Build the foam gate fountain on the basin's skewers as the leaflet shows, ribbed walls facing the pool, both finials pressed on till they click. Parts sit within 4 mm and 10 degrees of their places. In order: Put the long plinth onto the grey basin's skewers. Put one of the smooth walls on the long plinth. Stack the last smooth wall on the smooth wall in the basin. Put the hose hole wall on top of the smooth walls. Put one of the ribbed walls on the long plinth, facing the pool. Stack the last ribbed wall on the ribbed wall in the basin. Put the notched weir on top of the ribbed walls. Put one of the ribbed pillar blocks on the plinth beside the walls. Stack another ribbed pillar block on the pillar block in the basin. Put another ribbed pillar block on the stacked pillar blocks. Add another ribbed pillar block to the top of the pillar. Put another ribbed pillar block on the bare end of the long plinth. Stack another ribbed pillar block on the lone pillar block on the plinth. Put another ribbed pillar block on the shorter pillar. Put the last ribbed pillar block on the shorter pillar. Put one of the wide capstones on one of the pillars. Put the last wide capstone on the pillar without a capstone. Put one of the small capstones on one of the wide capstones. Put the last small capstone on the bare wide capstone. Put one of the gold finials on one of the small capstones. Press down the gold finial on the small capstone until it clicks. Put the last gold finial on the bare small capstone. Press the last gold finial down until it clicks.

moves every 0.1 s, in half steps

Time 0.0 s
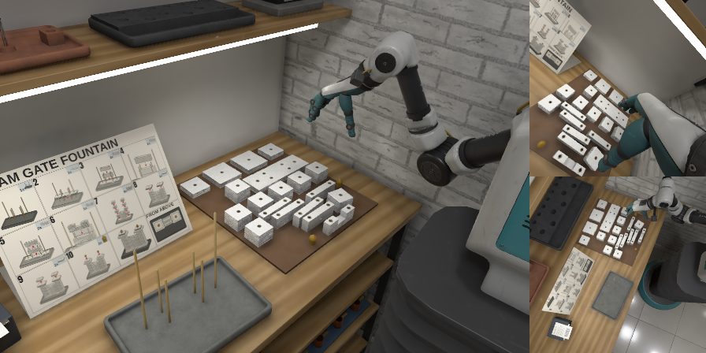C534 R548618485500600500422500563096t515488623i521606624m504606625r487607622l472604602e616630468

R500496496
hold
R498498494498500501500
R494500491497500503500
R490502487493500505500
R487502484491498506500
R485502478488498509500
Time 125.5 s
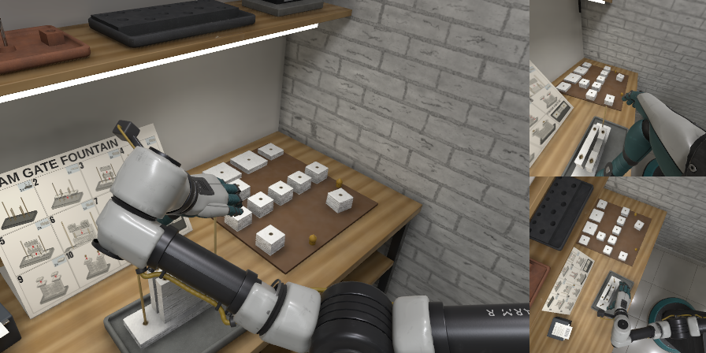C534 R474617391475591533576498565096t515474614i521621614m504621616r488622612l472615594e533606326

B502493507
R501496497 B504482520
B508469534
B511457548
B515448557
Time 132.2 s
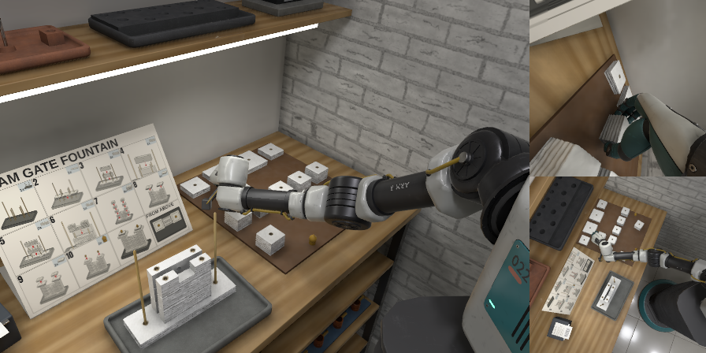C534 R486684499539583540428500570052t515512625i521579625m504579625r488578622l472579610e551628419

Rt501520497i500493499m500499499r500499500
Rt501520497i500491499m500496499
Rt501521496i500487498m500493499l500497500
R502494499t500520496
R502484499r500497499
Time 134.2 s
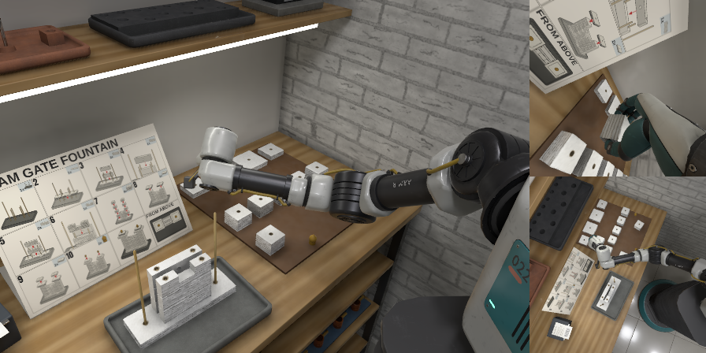C534 R479659480540585534430504571049t516516624i521579625m504580625r487580621l472576609e553627421

R463438401493502498500
R463442401493500498500
R462446397
R463448394499502498500
R462452392502502499500
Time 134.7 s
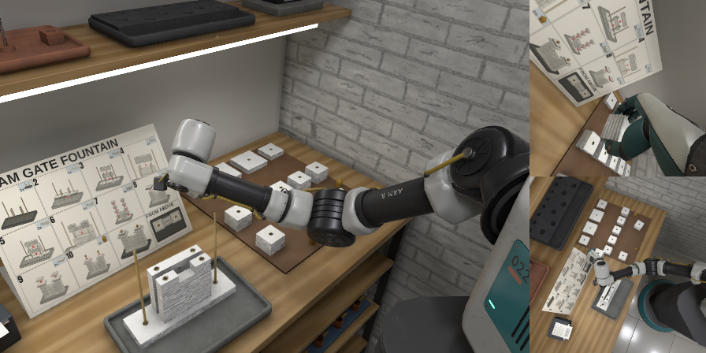C534 R470645454541586530430508571049t515515624i521579625m504579625r487580621l472576609e540630407

R463454390502502499500
R464456392504502499500
R467456393504502499500
R466456391504502500500
R466456391504502500500
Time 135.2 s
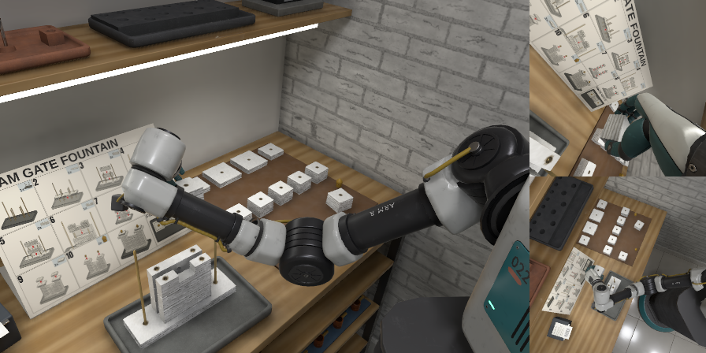C534 R461635426541585532431506573049t515515624i521579625m504579625r487580621l472576609e525630382

R466458391504500500500
R466460391504500500500
R465464389504500500500
R465468389504502500500
R467478395504502500500
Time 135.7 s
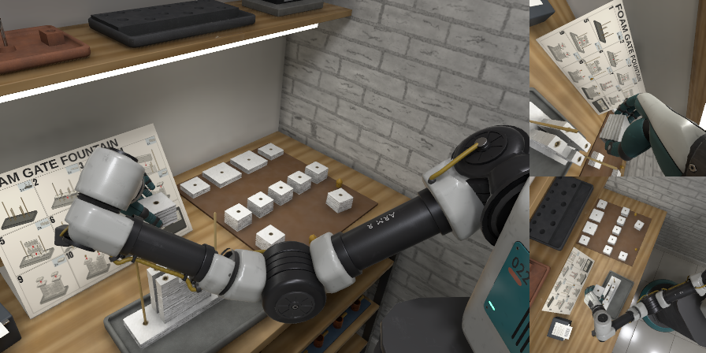C534 R452626401541584535432502573049t515515624i521579625m504579625r487580621l472576609e517622359

R472488406504500500500
R479496429504498500500
R487500449503500501500
R494500472
hold
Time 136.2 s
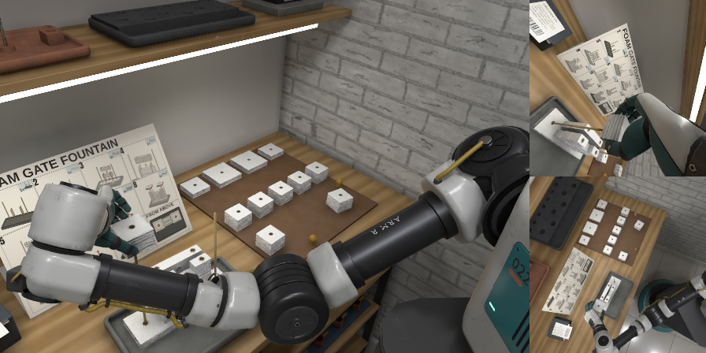C534 R446625381541583538432499573049t515515624i521579625m504579625r487580621l472576609e515616347

hold
hold
R504500499t502521496i500489499r500498500
R503510497497500499500
R501518497
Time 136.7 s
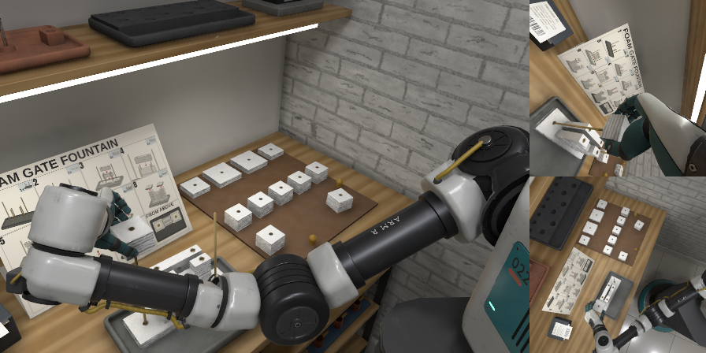C534 R446626381541583538432500573049t516516624i521579625m504580625r487580621l472576609e515617348

R501520497
R503520497
R503524497
R501536497
R502552499
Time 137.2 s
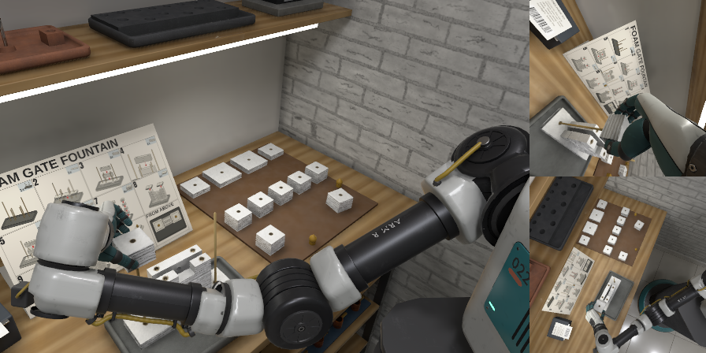C534 R446633381541583537432501573049t516516624i521579625m504580625r487580621l472576609e517619348

R504564499
R504568499
R501562497
R502552499
R501548497
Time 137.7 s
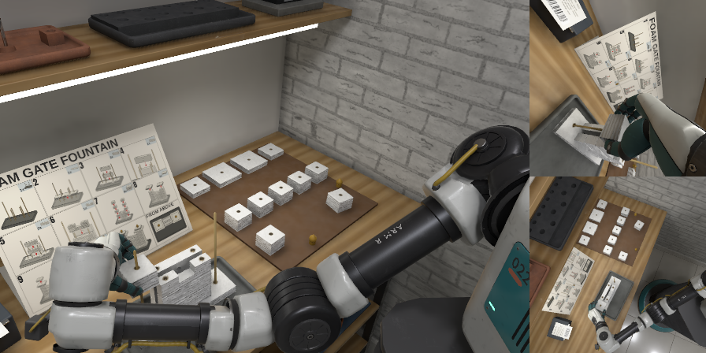C534 R446650381541583537432501573049t516516624i521579625m504580625r487580621l472576609e521624349

R503554497
R503564497
R502570499
R502572499
R504572499
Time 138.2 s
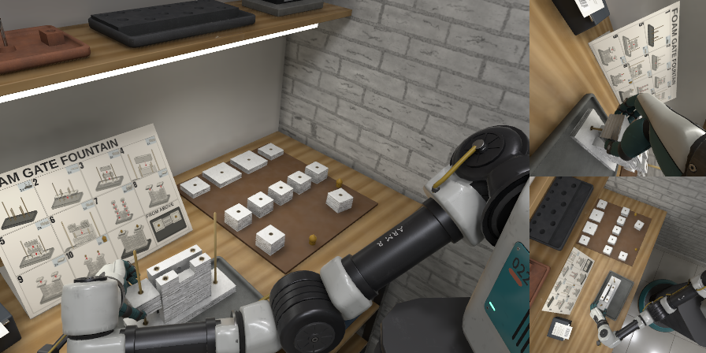C534 R446667381541583537432501573049t516516624i521579625m504580625r487580621l472576609e523627350

R504564499
R502550499
R501530497
R501512497
hold
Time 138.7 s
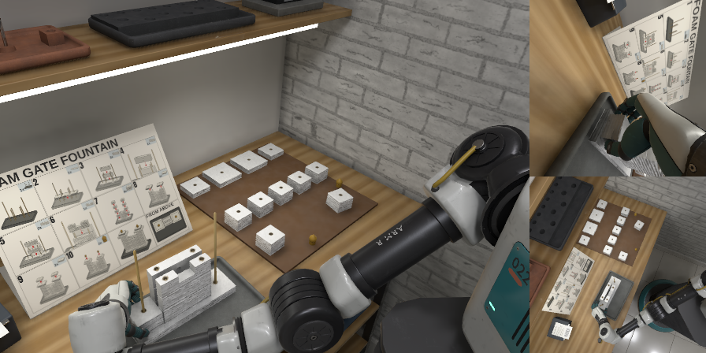C534 R446679381541583537432501573049t516516624i521579625m504580625r487580621l472576609e522627350

hold
Rt500515497i500491499m500496499
Rt500505500i500497500m500498500r500499500
Rt500499500i500501500m500501500r500501500l500501500
Rt500497500i500503500m500503500r500504500l500504500
Rt500496500i500505500m500505500r500506500l500506500
R504498499t500487500i500513500m500512500r500511500l501513499
Rt500489500i500509500m500508500r500508500
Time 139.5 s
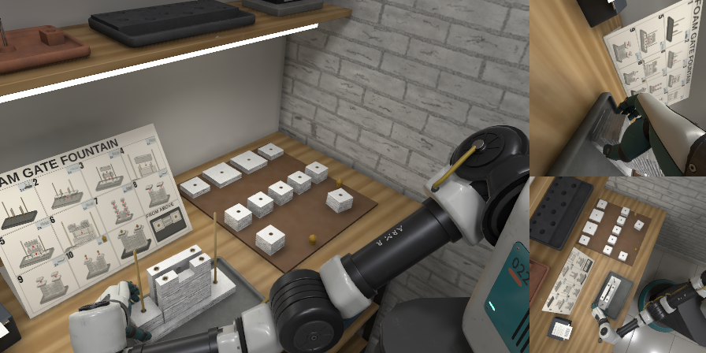C534 R446679381541583537432501573069t515505625i521590626m504589625r487589622l473587609e523627350

Rt500494500i500504500
R501492497t500502500i500497500m500497500r500498500l500501500
R492470490i500496500
R482444486t500505500i500499500m500499500
R468422500499500503500t500501500i500499500m500499500
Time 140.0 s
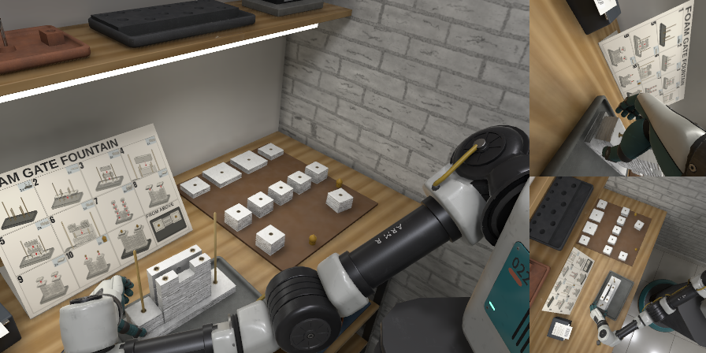C534 R444672380541583537432501573067t515506625i521589626m504588625r487589621l473590609e521625349

R459416522493502505500t500506500i500497500m500498500
R458424562490502506500t500499500i500499500m500499500
R466444593486502508500
R492462611484500508500
R517470616484500508500t500499500
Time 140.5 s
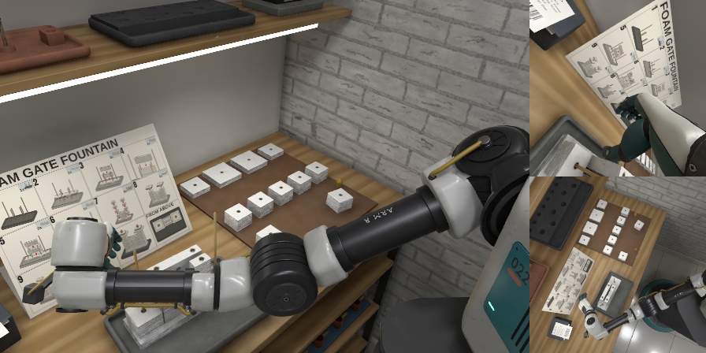C534 R436658399536589527433505574067t515506625i521588626m504587625r487589621l473590609e514618360

R548480610485498506500
R566480603487496505500
R580484593489496504500
R583486590491496504500
R584490589493494503500
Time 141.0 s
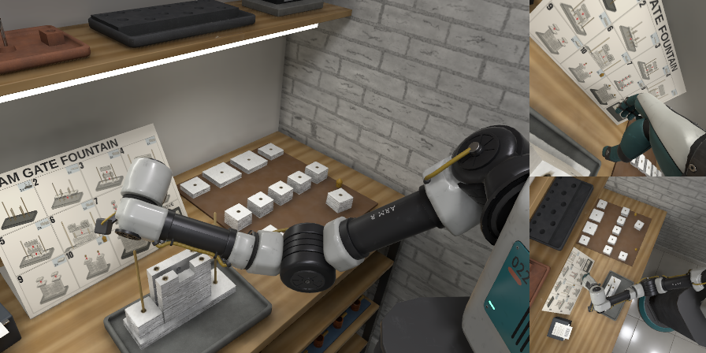C534 R453655425532593518430511570067t515506625i521588626m504587625r487589621l473590609e527631382

R585494591492494501500
R586496589494496500500
R586498589496496500500
R584504589
R582512588501498497500
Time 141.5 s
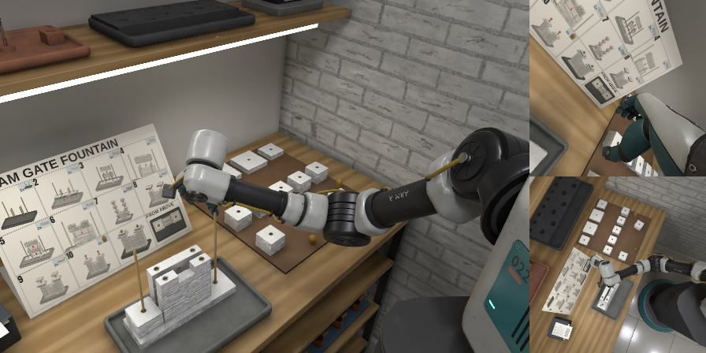C534 R474656449531594516427513567067t515506625i521588626m504587625r487589621l473590609e550633412

R579522585507500495500
R579530585513500495500
R577538581517502493500
R576544578521502494500
R572548575525502492500
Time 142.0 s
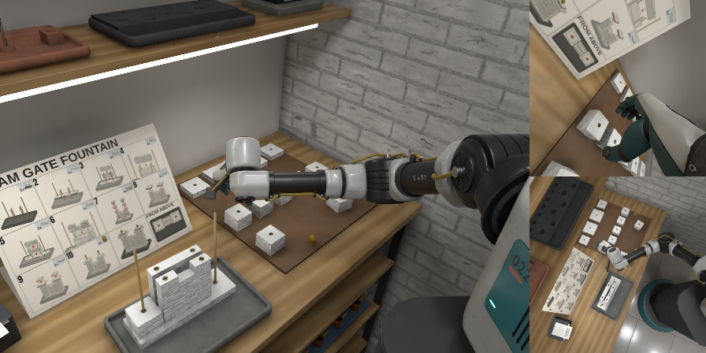C534 R493666472536589528428507569067t515506625i521588626m504587625r487589621l473590609e572622432

R571548571525502492500
R558540559519502495500
R545528545516500496500
R523512521510500498500
R509502505
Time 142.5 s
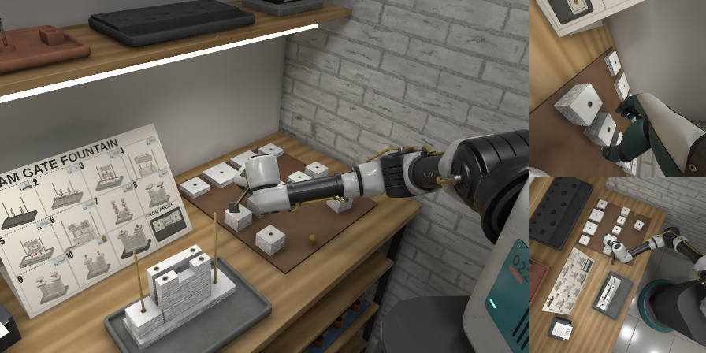C534 R504674484539583540429500570067t515506625i521588626m504587625r487589621l473590609e581619435

hold
hold
hold
hold
R499498498
hold
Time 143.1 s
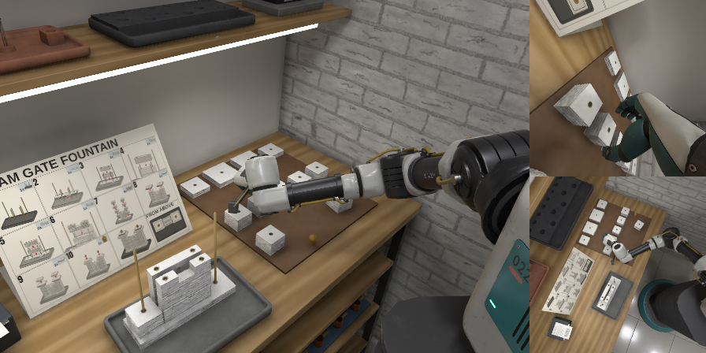C534 R504674484539583540429500570067t515506625i521588626m504587625r487589621l473590609e581619435

hold
R499496498
hold
R499500498
R499512498
R499524498
R499532498
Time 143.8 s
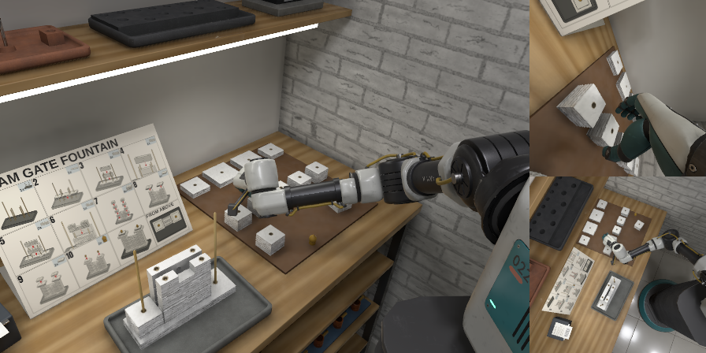C534 R504677485540583540429500570067t515506625i521588626m504587625r487589621l473590609e580622432

R499534498
R499530496
R500522496
R501510497
hold
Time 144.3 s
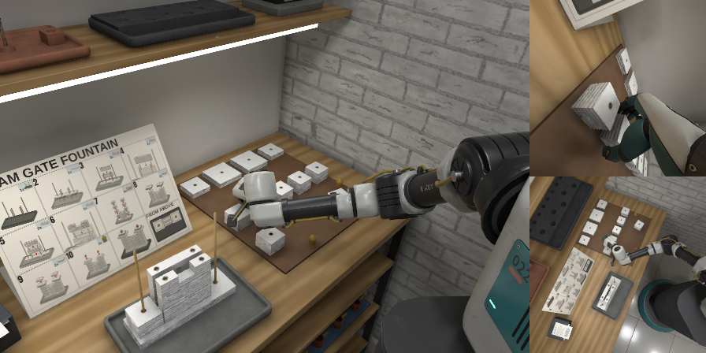C534 R504684484540583540429500570067t515506625i521588626m504587625r487589621l473590609e579628427

hold
Rt500505500i500496500m500494500r500494500l500494501
Rt500511500i500490500m500488500r500488500l500487500
Rt500511500i500490500r500488500l500489500
Rt500508500i500496500m500495500r500495500l500497500
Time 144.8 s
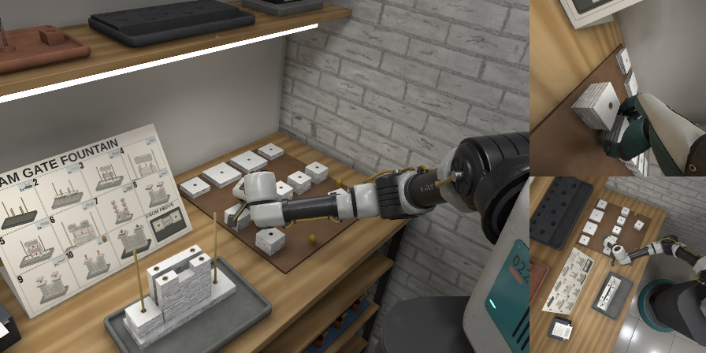C534 R504684484539583540429500570052t516512625i521579626m503578626r487578622l473578609e579628427

Rt500499500m500499500r501500500l500497500
R499498498t500508499i500496499m501498499r500499500
Rt500516498i500492499m501496499
Rt501521497i500490499m500495499r500497500
Ri500490499m500494499
Rt501521496i500487498m500491498r500496499l500498500
